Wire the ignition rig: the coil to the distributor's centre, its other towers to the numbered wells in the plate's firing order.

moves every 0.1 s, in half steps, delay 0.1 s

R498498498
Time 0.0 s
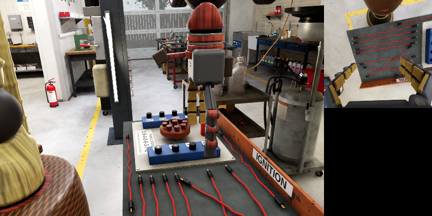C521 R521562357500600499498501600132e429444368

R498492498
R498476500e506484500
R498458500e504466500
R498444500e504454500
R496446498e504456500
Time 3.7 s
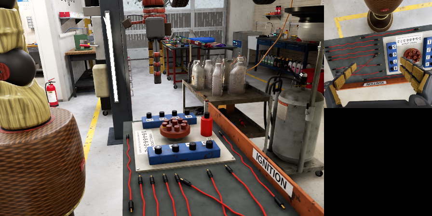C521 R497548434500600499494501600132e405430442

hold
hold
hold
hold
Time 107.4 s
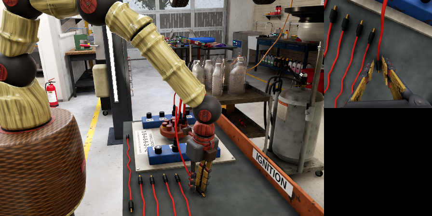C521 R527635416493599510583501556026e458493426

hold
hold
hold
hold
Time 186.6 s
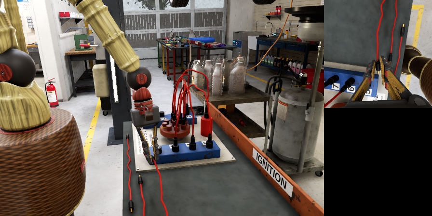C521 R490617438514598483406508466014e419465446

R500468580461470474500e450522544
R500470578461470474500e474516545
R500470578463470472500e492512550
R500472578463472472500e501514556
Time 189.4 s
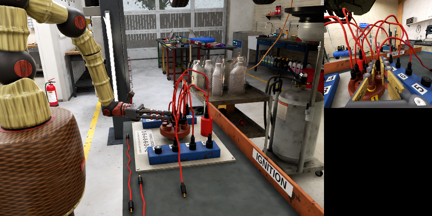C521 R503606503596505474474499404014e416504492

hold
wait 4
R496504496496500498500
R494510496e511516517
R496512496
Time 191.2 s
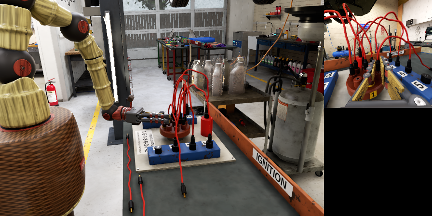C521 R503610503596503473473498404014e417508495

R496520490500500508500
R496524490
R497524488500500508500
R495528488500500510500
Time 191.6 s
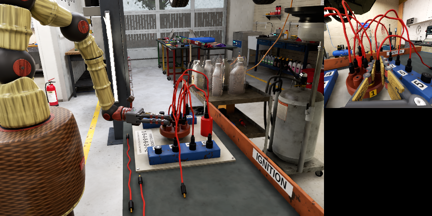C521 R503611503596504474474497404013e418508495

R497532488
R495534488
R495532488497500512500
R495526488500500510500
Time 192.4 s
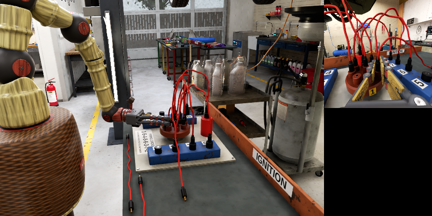C521 R503612503596504474474497403013e418510495

R498492500500500498500
hold
hold
R498494498502500498510
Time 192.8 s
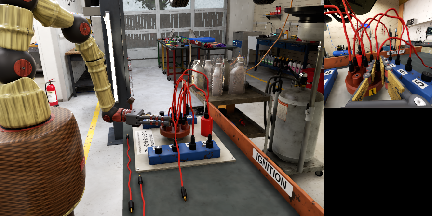C521 R503612503596504474474497403013e418510495

R498496498502500500509
hold
R496494498
R486490499
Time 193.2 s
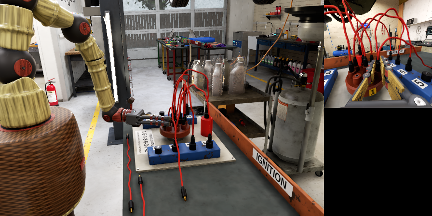C521 R503612503596504474474497403020e418509495

R470482503
R448468497504502504500
R433458487512508507500
R439458471530520509500
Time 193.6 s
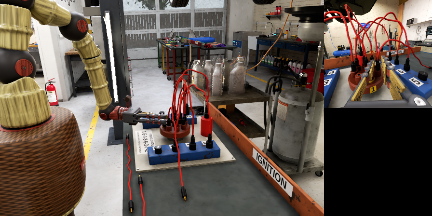C521 R496608503596506473473498404023e411502495

R454470458544534508503
R473478447552546505500
R483486441550552500500
R493488438548554496500
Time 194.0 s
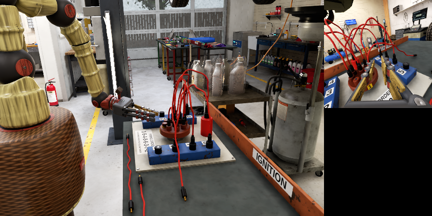C521 R488603496589519459455520413023e407493491

R497492438546554494500
R501494436544556492500
R503496436544558492500
R505496438543558490500
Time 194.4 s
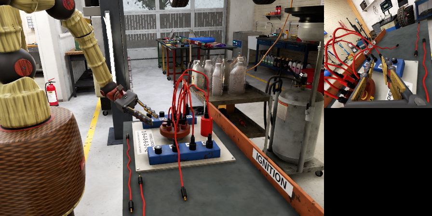C521 R488602484571533437430545445026e410487486

R507496440543558488500
R507498440541560486500
R509496440539560484500
R509498440537560484500
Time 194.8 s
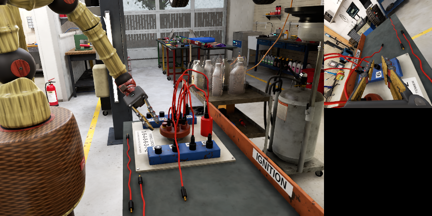C521 R490602471542551425422562498026e416482477

R511498440537562482500
R511500438535564482500
R513498441535564480500
R513500441533564480500
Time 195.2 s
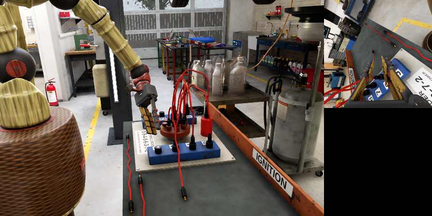C521 R492602459517566427439565546026e421479469

R513498441531566477500
R515500439531568477500
R517500439529568477500
R517502439529570477500
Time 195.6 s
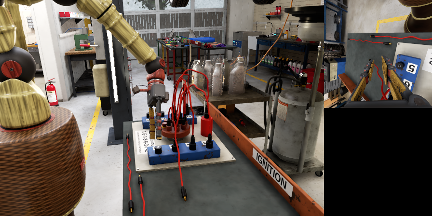C521 R495603449499579439473559576026e424477461

R517504439527570475500
R519504437525572475500
R523504437525572475500
R525508437525574475500
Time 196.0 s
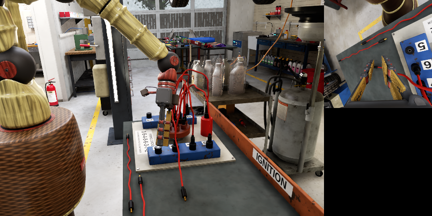C521 R499604436487590459523543587026e427476451

R525512437525576477500
R529514437523576477500
R535518440523576477500
R537522448523576479500
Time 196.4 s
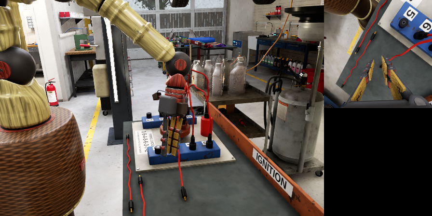C521 R505607424486598483571521567026e430476440

R536528456523576481500
R534538462521568485500
R532546466519554489500
R521546479510532494500
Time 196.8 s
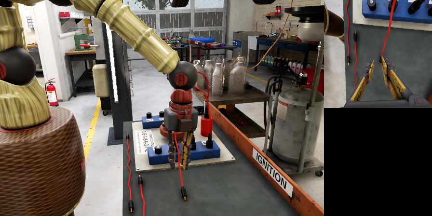C521 R513613414495600504597503525026e434480431

R508538492504514498500
R500520502
R496506504500500498500
hold
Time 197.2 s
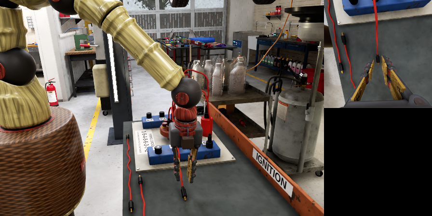C521 R516621411498599510600501509026e438486427

hold
R498496500
hold
hold
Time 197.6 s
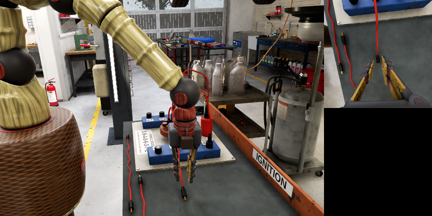C521 R516621412499599510600500510026e438485427

R498496504
hold
Re524478497
hold
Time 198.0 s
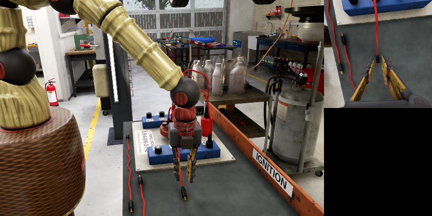C521 R516621412499599510600500510026e438485427

Re520484497
hold
R496508502
R494530504502498500500
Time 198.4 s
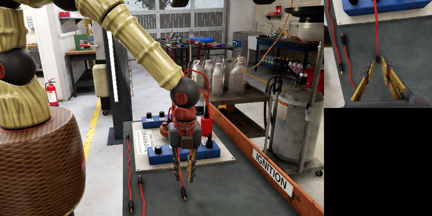C521 R516621412499599510600500510026e440483426

R494548506504496500500
R496552506
R498542504
R496532504
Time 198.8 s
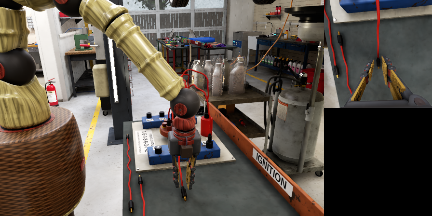C521 R515631413498599512599500512026e444489425

R496522504
hold
R498500502
hold
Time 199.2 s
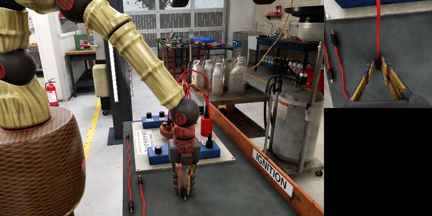C521 R515635413498599512599500511026e445491425

R496498502500500500474
R498496500
hold
hold
hold
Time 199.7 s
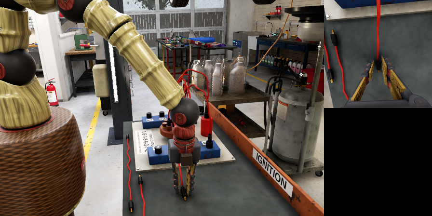C521 R515635413498599512599500511022e445491425

hold
hold
hold
hold
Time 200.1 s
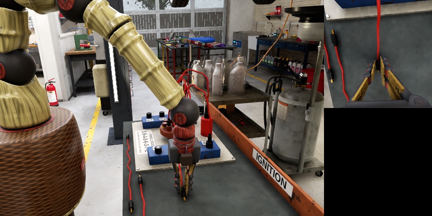C521 R515635413498599512599500511014e445491425

hold
hold
hold
hold
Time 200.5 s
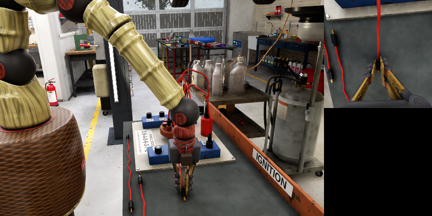C521 R515635413498599512599500511014e445491425

hold
R498482500500496500500
R498462500500488500500
R500430504500474500500
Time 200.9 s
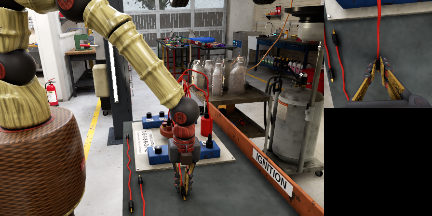C521 R515633413498599512599500513014e445490425

R497408514500458500500
R498392532500434500500
R497390554500414502500
R499388566500402502500
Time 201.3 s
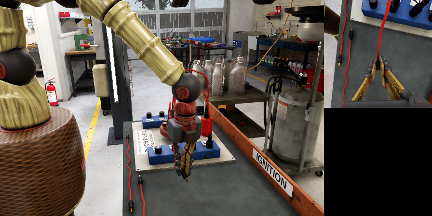C521 R515616417495599510589500546014e440481428

R500388572502398502500
R498386572502396502500
R498384572502398502500
R498380574502398500500e474460541
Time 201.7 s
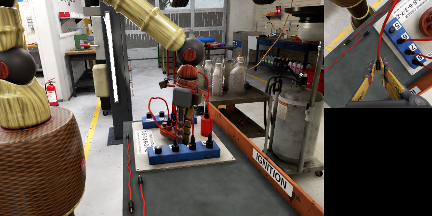C521 R515591432489599503530500595014e433468438

R498380578502398502500e472464539
R496384582500398504500e478470539
R498386586500398506500
R497394592496400510500
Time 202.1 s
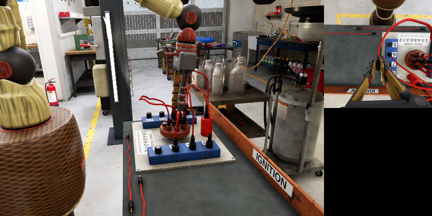C521 R515569448488599494462501592014e426460446

R497402596493404514500
R495412602487408515500
R493422606483412515500
R491432612479416513500
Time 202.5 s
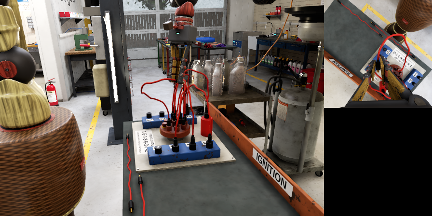C521 R515551468487597477414501551014e426456456

R490442616475420511500
R490454620472426509500e510514577
R492466624470430505500e506522582
R490480630470434501500e502526588
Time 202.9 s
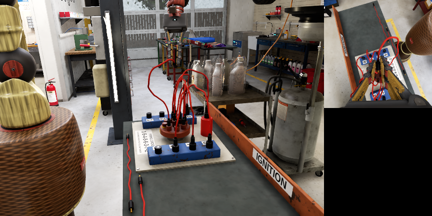C521 R514542490497591458400500507014e426456467

R489490634468436496500e498528588
R485502633468440492500e494534590
R484516629469444488500
R480530625467448484500
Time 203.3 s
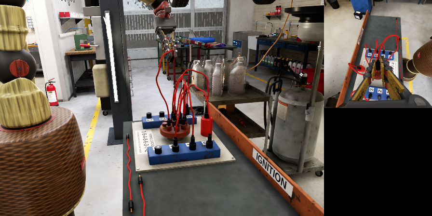C521 R511542520525577441408499460014e423462487

R478546619467452482500
R473568611469456478500
R469586599473460477500
R464604578475468477500
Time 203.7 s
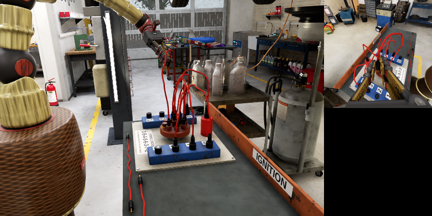C521 R506554544553557437424498434014e418473504

R463616560479474479500
R464626546481480481500
R464630538485482481500
R462632534485486481500
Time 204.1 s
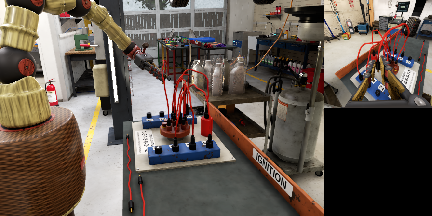C521 R499579555569540440435497424014e415490518

R464630530485488479500
R475620519487490481500
R490604506489492481500
R502574494493494486500
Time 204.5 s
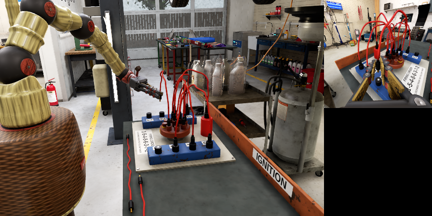C521 R494603561577524441440497420014e413513529

R505550488494498492500
R504522490498500496500
hold
hold
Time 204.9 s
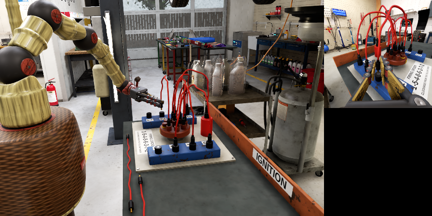C521 R495610560579519442441498419014e414520531

R498496496
hold
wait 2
R498496494
hold
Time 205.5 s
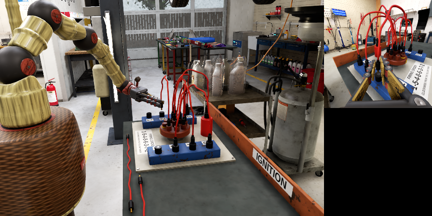C521 R495610560579519442441498419014e414521531

Re496520492
hold
hold
hold
